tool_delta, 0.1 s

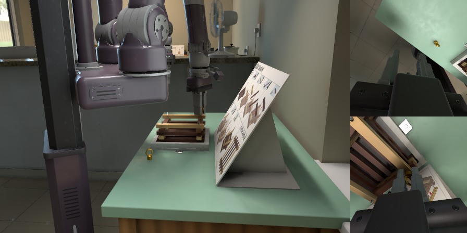R 83 241 1024, 1 100 0, 61 -1 79, 14. L -49 167 1294, -1 100 -1, 35 -1 -94, 36. Base. Camera 338, -1 25 97, 100 2 0

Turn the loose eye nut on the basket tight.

R499499501501500554486 L500500500500500500500 B500500500
